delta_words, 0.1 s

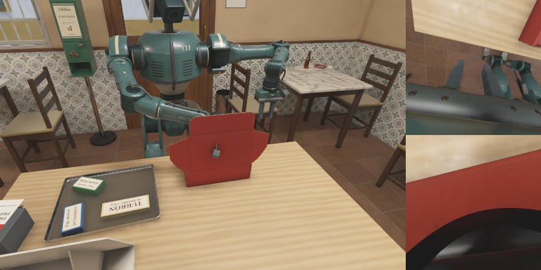R 51 587 679, 0 100 -1, -98 0 -21, 62. L 281 455 884, -1 100 -1, -98 -1 -20, 34. Base. Camera 1474, 1 54 84, 100 -1 0

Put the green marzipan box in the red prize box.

R up 15 away 1 tipaway 0 L right 0 B500500500
